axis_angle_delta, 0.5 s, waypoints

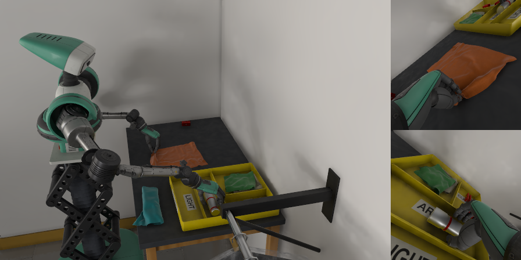R 552 -374 40, 11 1 -99, 99 0 11, 47, tips 15 15 124, 21 78 125, 4 77 125, -12 79 122, -27 80 109. L 355 143 26, -3 -15 -99, -97 24 0, 0, tips 15 -42 125, 21 -55 126, 3 -49 126, -13 -47 121, -28 -49 109. Base. Camera 246 -1619 1069, 17 87 -47, 98 -20 -3

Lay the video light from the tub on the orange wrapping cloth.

right position: 0.0 0.0 -0.9; gripper: 4.7; thumb: 0.0 0.0 0.0; index: 0.0 0.0 0.0; middle: 0.0 0.0 0.0; ring: 0.0 -0.1 0.0; little: 0.0 0.0 0.0
left position: 0.0 0.0 0.0; gripper: 0.0; thumb: 0.2 -2.2 -0.9; index: -0.1 1.2 -0.5; middle: 0.1 0.8 -0.4; ring: 0.0 0.0 0.0; little: 0.0 0.0 0.0
base: 0.0 0.0 0.0
